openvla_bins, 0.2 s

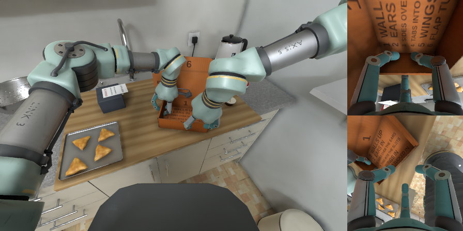R 86 21 507, -11 42 90, 5 91 -42, 52, tips 0 -33 147, 30 17 147, -30 17 147. L -46 -28 650, -18 65 74, 37 74 -56, 30, tips 0 23 147, 20 -11 146, -20 -12 146. Base. Head 0 47. Camera 526, 0 -68 -73

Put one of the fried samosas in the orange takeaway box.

168 121 133 117 132 127 92 128 128 128 128 128 128 128 128 128 128 128 128 128 128 128 53 128 128 128 128 128 128 128 128 128 128 128 128 128 128
